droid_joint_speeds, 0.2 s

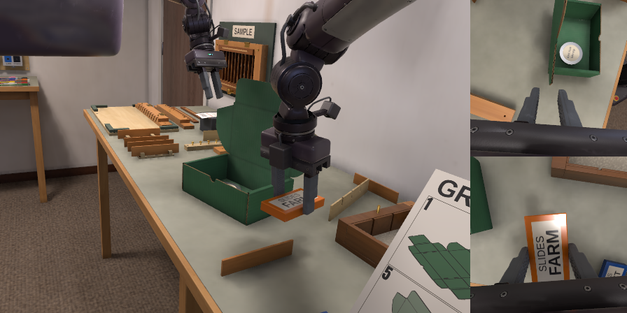R joints 74 69 -100 125 -66 -26 143, 368 -257 124, 16 -1 -99, -5 -100 0, 55. L joints 91 42 -100 72 -68 28 33, 575 184 226, -5 -47 -88, -100 3 4, 27. Torso joints 831. Base. Camera -148 -599 394, 69 65 -31, 70 -71 7

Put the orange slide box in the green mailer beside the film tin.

[0.04, -0.81, 0.16, -0.43, -0.30, 0.08, 0.43, 0.53, 0.00, 0.01, 0.00, 0.01, 0.00, 0.00, 0.00, 0.76, 0.000, 0.000, 0.000, 0.00]
